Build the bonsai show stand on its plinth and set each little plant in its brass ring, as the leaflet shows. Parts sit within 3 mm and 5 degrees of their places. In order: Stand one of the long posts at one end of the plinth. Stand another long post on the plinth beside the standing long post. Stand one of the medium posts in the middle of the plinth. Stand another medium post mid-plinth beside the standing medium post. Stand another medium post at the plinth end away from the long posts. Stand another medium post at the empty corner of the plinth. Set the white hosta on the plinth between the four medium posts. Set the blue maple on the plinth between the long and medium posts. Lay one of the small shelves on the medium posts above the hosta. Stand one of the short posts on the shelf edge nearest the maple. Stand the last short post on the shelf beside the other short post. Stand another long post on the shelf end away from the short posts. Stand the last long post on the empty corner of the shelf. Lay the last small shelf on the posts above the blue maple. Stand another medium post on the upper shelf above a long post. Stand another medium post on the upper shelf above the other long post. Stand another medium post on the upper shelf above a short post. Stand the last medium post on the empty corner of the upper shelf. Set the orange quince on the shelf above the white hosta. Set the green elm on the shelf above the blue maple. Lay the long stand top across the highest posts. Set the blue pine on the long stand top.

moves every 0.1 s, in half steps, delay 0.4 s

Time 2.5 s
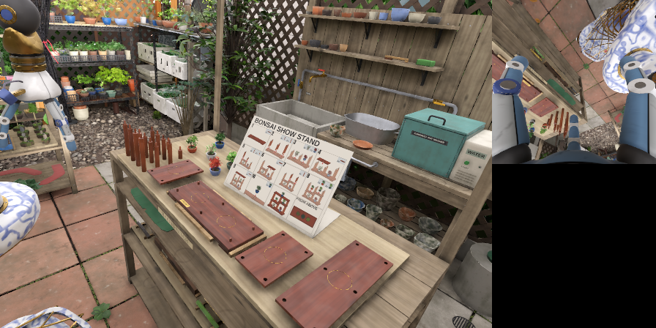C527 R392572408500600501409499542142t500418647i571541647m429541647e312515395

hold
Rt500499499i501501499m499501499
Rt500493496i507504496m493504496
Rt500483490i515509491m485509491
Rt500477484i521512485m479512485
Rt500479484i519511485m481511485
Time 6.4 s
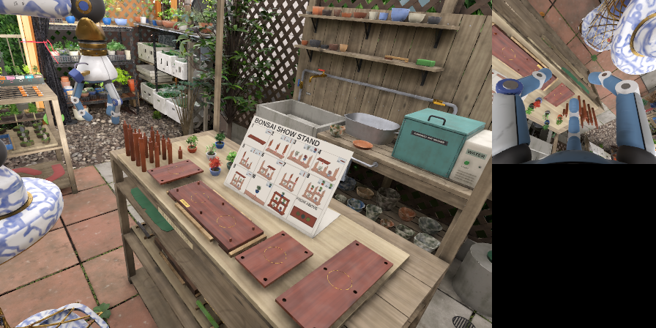C527 R418567436500600501416499554053t500457647i526515647m474515647e343512416

Rt500504500i500499500m500499500 B540466454
Rt500506499i495497498m505497498 B535471460
Rt500501501i506504502m494504502 B529476467
B522482474
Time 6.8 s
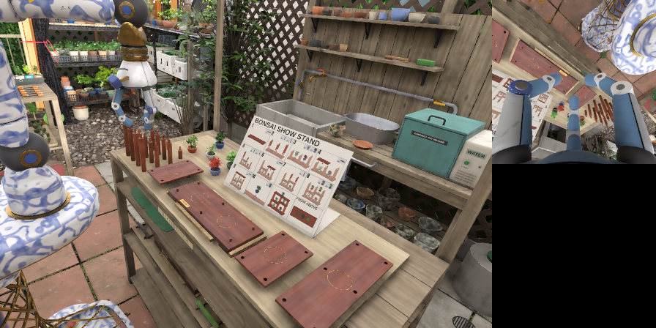C527 R442567430499600501423499564040t500469647i523514647m477514647e361512420

B514489484
B506495493
hold
hold
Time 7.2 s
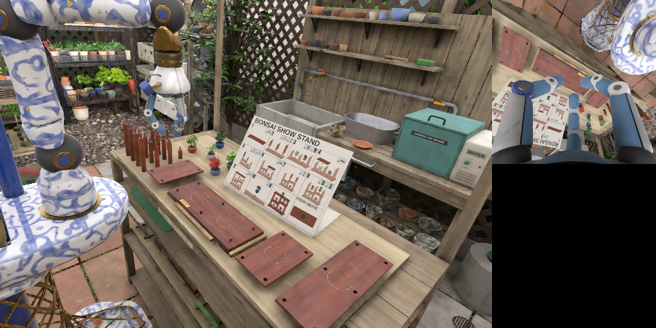C527 R463567422499600501432499574031t500474646i519511645m481511645e384512422

hold
hold
R495500509
R487500521
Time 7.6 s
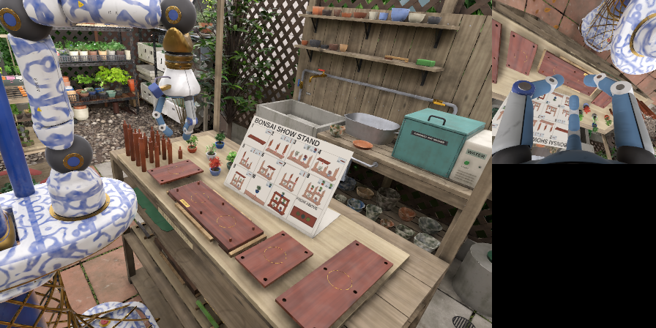C527 R466567420500600501434499575037t500473646i522513646m478513646e386512422

R475500542
R464500564
R450498586
R439498601
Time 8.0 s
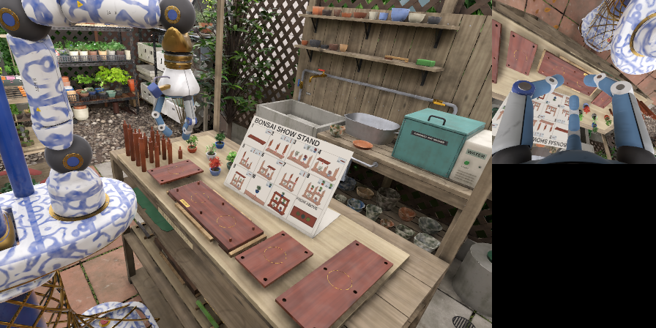C527 R466567421500600501434499575037t500473646i522513646m477513646e384512421

R436500608
R434500610
R434500610
R433500611
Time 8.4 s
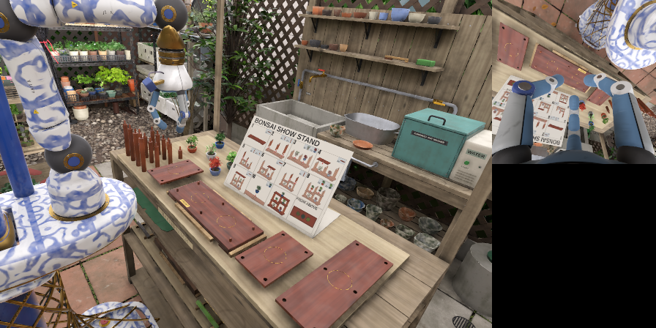C527 R457567436500600500434500575037t500473646i522513646m477513646e378513416

R436500611
R436500611
R436500611
R433500611503500500500
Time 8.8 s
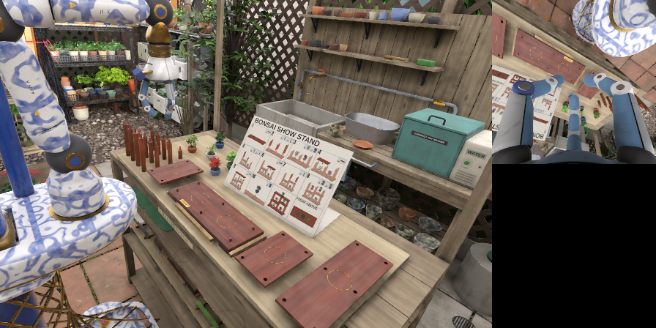C527 R443567458500600499434501575037t500473646i522513646m477513646e375513415

R433500611
R434502610
R436510611
R437524610
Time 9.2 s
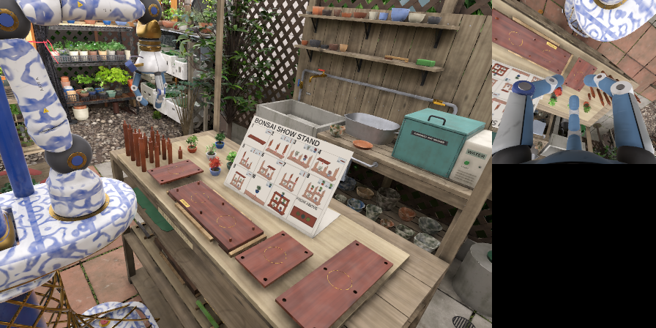C527 R431567478500600499434501575037t500473646i522513646m477513646e377513418

R443548599
R450572586
R462596565
R475610544
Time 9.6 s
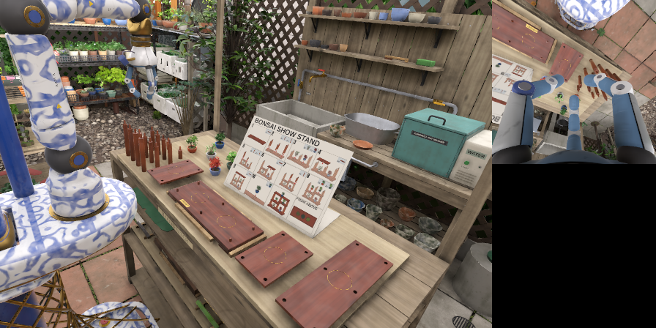C527 R416568503501600499434501575037t500473646i522513646m477513646e385511430

R488608524
R495596509
R499570502
R500544500
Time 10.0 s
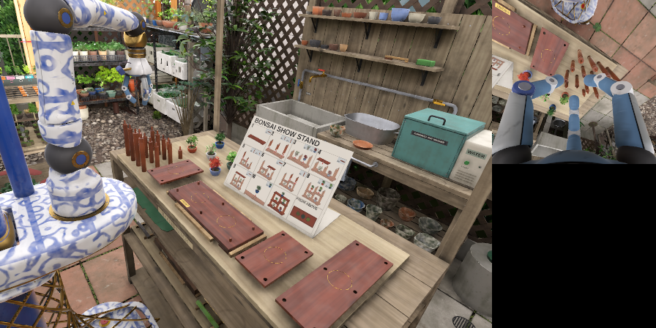C527 R406585519501600499434501575037t500473646i522513646m477513646e390512441

R500524500
R500514500
hold
R503502500
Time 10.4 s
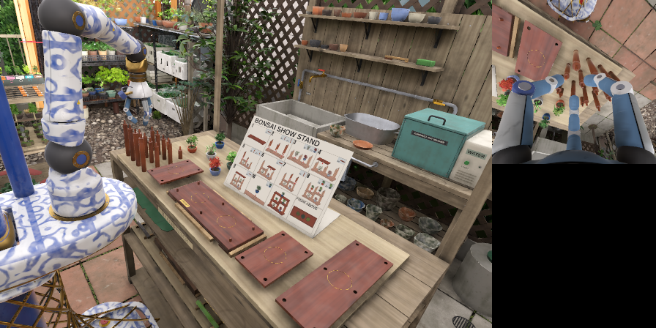C527 R405602521500600500434500575037t500473646i522513646m477513646e392513446

hold
R500500500
R498500499t500502500i499499500m501499500
R495508496t500503499i496497498m504497498
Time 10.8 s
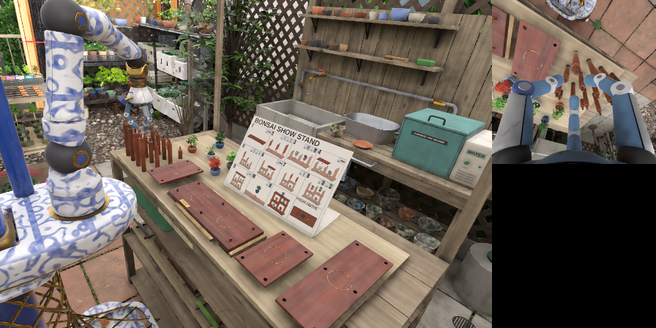C527 R405605521500600500434500575037t500473646i522513646m477513646e393513446

R492518493t500501500i499499500m501499500
R491528492t500502499i498499499m502499499
R492536493t500507498i492495497m508495497
R497538495t500500501i501500501m499500501
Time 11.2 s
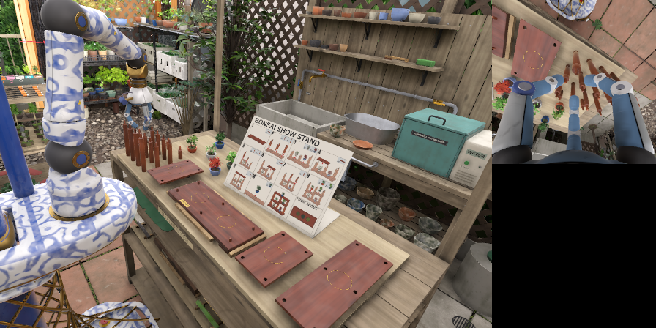C527 R405605521500600500434500575035t500474646i522513646m478513646e393513446

R498536499t500503499i495497498m505497498
R500534500t500498501i502502502m498502502
R500532500t500505501i498499502m502499502
R500522500t500507501m501500502
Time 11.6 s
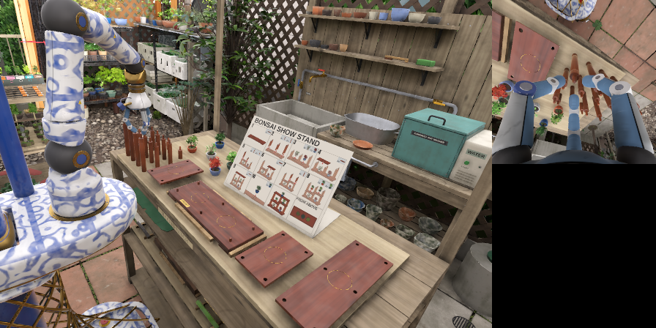C527 R403612519500600500434500575024t500479645i517510644m483510644e393513448

R500512500t500503501i497498501m503498501
Rt500504500i495497500m505497500
Rt500504498i493496497m506496497
Rt500511495i486492492m514492492
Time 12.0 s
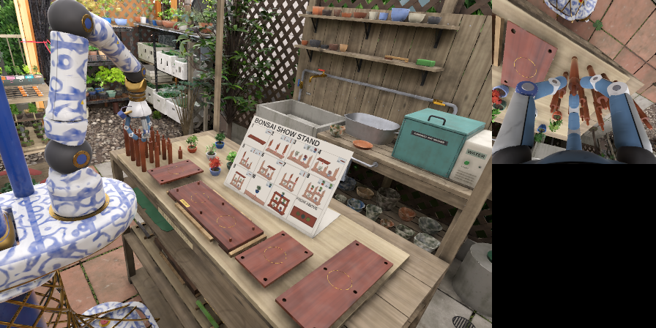C527 R403619519500600500434500575024t500480646i517510647m483510647e395514451

Rt500516492i480489487m519489487
R500498500t500514493i483490489m517491489
R500488500
R501478498m517491490
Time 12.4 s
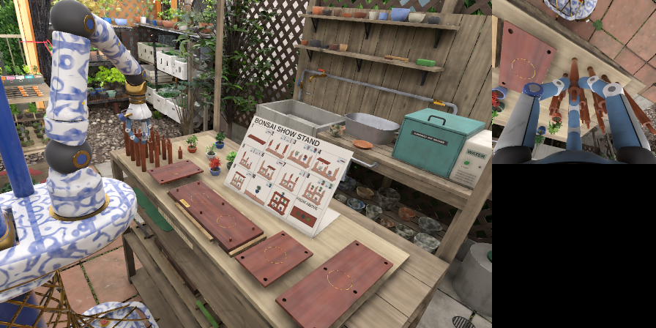C527 R403620519500600500434500575015t500485646i514508647m486508646e395514451

R507472492
R517470483
R538464462
R557460441
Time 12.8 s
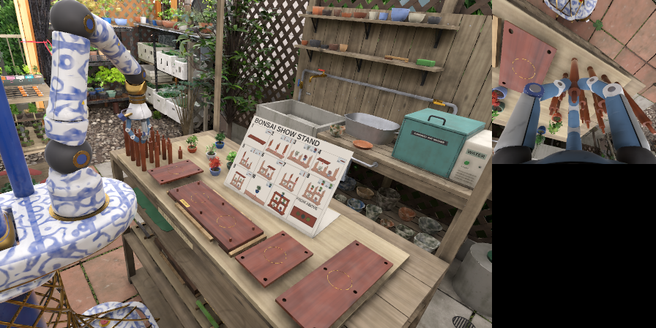C527 R403618519500600500434500575013t500486646i513508646m487507646e394513450

R574456424
R582458415
R587464411
R588470407497500500500
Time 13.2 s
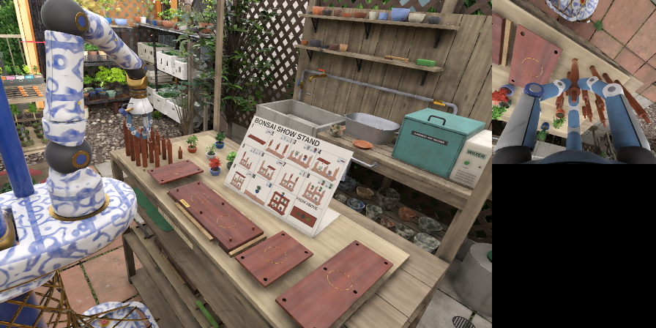C527 R409611514500600500434500575013t500486646i513508646m487507646e391512441

R588476407
R590484408
R591490407
R592496405
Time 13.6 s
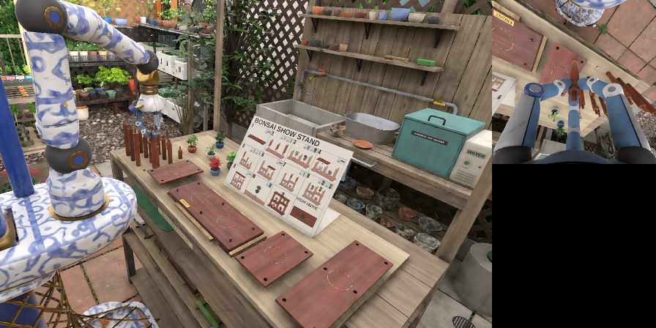C527 R423604499500600501434499575013t500486646i513508646m487507646e387511432

R591498404i484489490m517492490
R591500404
R591500404
R592500405
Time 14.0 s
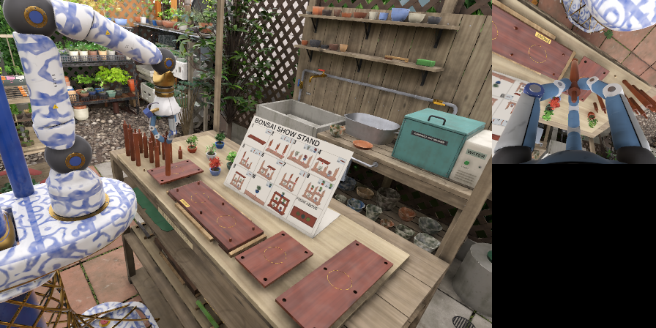C527 R444600478499600501434499575013t500486646i513508646m487507646e386511428

R591500407
R591500407496500499500
R592500405
R592498405
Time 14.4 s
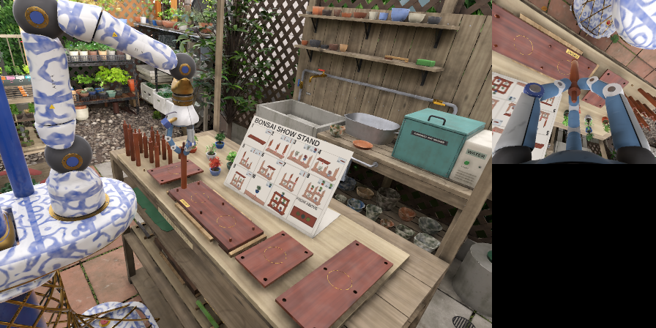C527 R463600458499600501434498575013t500486646i513508646m487507646e393511431

R590498406
R586498410
R574498424
R558500442
